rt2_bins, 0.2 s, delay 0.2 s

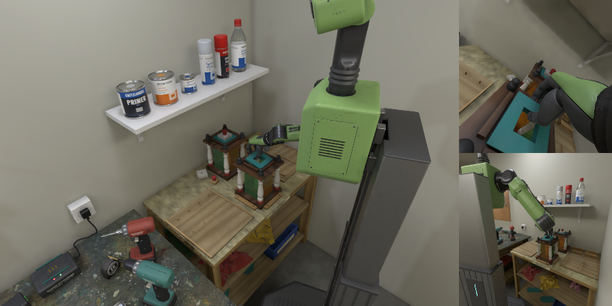R 398 -375 237, 16 -11 -98, 92 -34 19, 20, tips 15 29 124, 23 65 125, 6 65 125, -10 38 59. Base. Camera 39 697 1067, 34 -74 -58, -92 -38 -5

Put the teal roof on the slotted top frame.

0 128 128 126 129 128 127 241 128 128 128 128 128 128 128 128 128 128 128 128 128 128 128
